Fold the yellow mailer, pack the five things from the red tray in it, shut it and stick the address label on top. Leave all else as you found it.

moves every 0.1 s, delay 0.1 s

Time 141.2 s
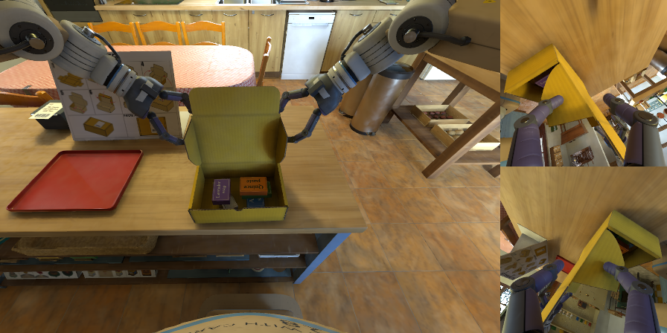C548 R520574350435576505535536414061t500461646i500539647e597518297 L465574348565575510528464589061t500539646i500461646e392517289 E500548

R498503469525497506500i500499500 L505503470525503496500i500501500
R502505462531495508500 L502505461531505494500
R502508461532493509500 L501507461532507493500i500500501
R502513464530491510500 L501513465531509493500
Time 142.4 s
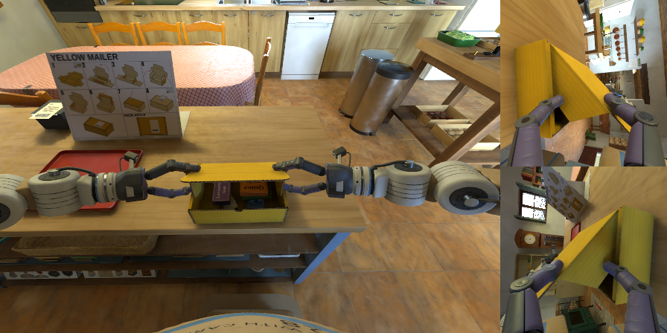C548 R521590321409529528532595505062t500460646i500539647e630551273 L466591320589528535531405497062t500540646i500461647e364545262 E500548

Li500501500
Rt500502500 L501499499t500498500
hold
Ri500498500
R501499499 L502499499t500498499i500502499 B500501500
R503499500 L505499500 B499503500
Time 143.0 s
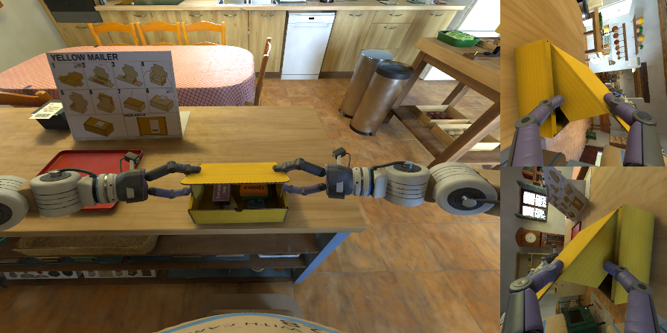C548 R521591321408529528531595505061t500461646i500539647e630551273 L466591320590528534531405497062t500539647i500461647e364545263 E500548

R505499501 L507499501e504497510 B499505500
R508498501 L508498501i500502500 B498508500
R510498502t500502501 L510499501 B497510500
R511499502 L512499502 B497512500
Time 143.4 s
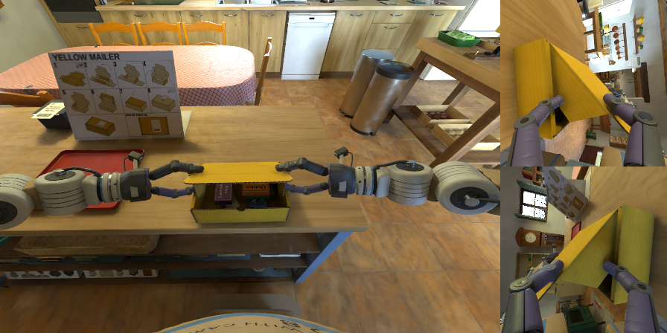C548 R523591322408529528531595505061t500461646i500538647e631551272 L469591320590528534531405497061t500539646i500461646e365544265 E500548

R512499502 L513499502 B497513500
R513499502 L514499503 B496514500
R515499503 L516499503 B496515500
R515499503 L516499502 B496515500
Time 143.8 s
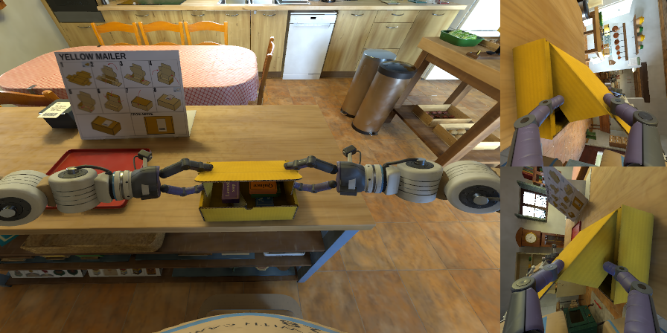C548 R529591323408529528531595505060t500461647i500538647e633549268 L475591322590528534531405497061t500539646i500461646e368546271 E500548

R515499503t500501499 L516499503 B496516500
R516499503 L516498503i500502501 B496516500
R514498503 L515498503 B496515500
R514499503 L515499503 B496515500
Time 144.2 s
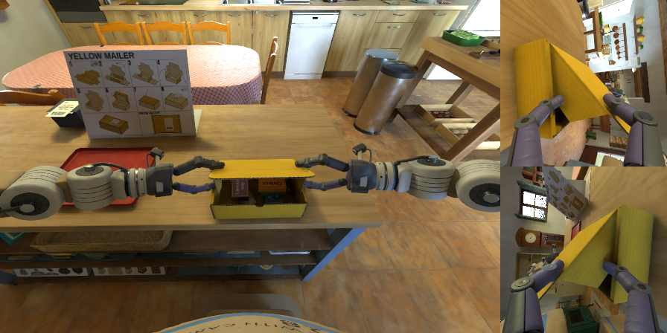C548 R535591325408529528531595505060t500461646i500538647e635548265 L481591324590528534531405497060t500539646i500462647e373547277 E500548

R513499502 L514499502 B497514500
R511499502 L512499501t500499501 B497512500
R509499502 L510499501 B497510501
R508499501 L508498501 B498508501
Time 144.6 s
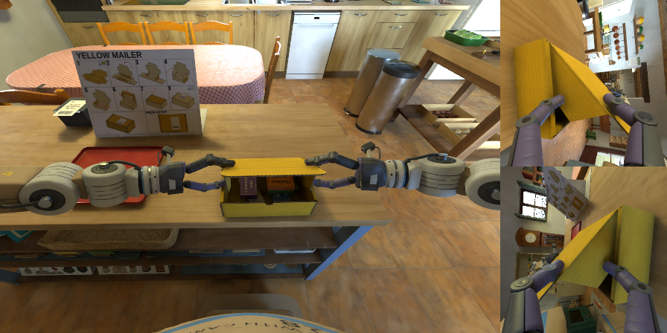C548 R540591326408529528531595505060t500462646i500538647e637548263 L486591325590528534531405497060t500539646i500462647e376547280 E500548

R505499500 L506499500t500499500 B499506500
R503499500 L504499500i500501499
B499501500
Lt500499499
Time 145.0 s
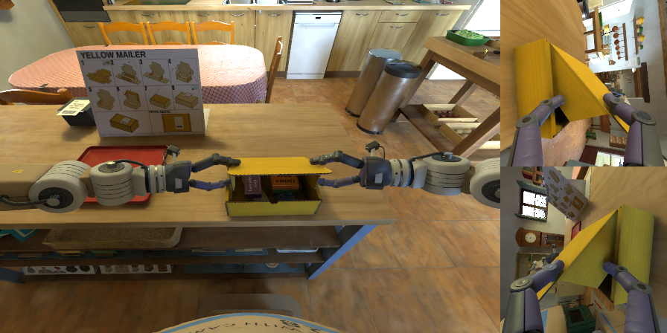C548 R543591327408529528531595505060t500462646i500538646e637548262 L489591325590528534531405497060t500539647i500462647e378548282 E500548

hold
hold
R519493502501498498500t500493500i500507500
R536489507502495495500t500481500i500519500
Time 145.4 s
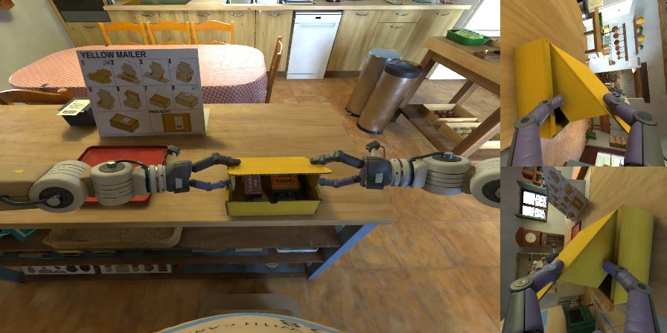C548 R543591327408529528532595505060t500461646i500538647e638547261 L489591325590528534531405497060t500539646i500462646e378548282 E500548

R532493516503488489500i500519500
R516500524505481483500t500491500i500511500
R505502528506477479500t500499500i500502500 L499499500
R503503529506476478500
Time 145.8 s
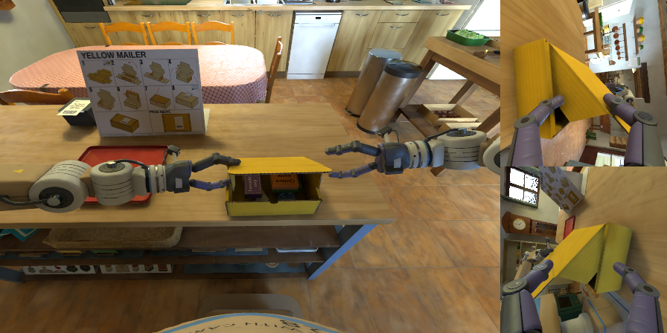C548 R554590334411543512545588518096t500444646i500556647e631540273 L489591326589528534531405497060t500539646i500462646e378548282 E500548

R503502529506476477500 Lt500499500
R502502528506477478500 Li500501501
R493501525506481481500
R481502522505484484500
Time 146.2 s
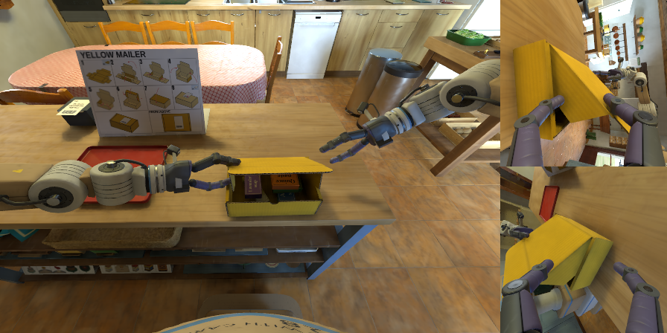C548 R556592345427567490558570541094t500445646i500555647e608527294 L489591325590528534531405497060t500539646i500462647e378548282 E500548

R462503514504490489500
R447503507
R442502501
R442501498
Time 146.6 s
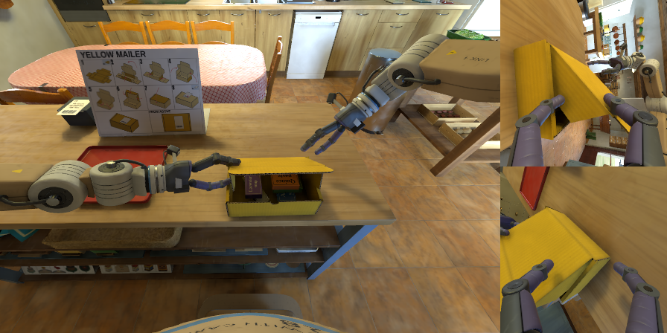C548 R540594350437576484561561551094t500445646i500555647e590526301 L489591325590528534531405497060t500539646i500462647e378548282 E500548

R445500496 Li500500499
R449501494 L497498498t500499500i500506499
R460503491500500501500 L482492497499500500500i500512500
R473504489499500502500 L467485495496500499500t500499500
